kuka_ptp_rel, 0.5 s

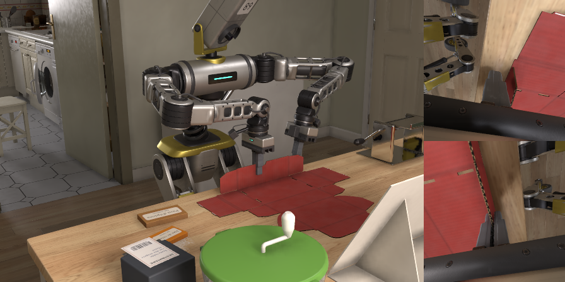R joints 84 20 -96 115 81 -85 6, 326 -17 821, 0 0 -100, -100 0 0, 3. L joints 86 65 -105 136 81 -64 -20, 295 169 813, 0 -26 -97, 100 0 0, 0. Torso joints 338. Base. Camera 1570 -970 1397, -81 51 -29, 54 84 -3

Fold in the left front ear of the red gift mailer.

R: PTP_REL {A1 0.06, A2 -0.02, A3 0.09, A4 0.02, A5 0.10, A6 -0.06, A7 0.02}
R: GRIP(0.3)
L: PTP_REL {A1 -0.16, A2 -9.98, A3 -0.42, A4 -14.17, A5 3.76, A6 2.54, A7 -4.92}
L: GRIP(0.2)
SET_torso({t1 -1.0})
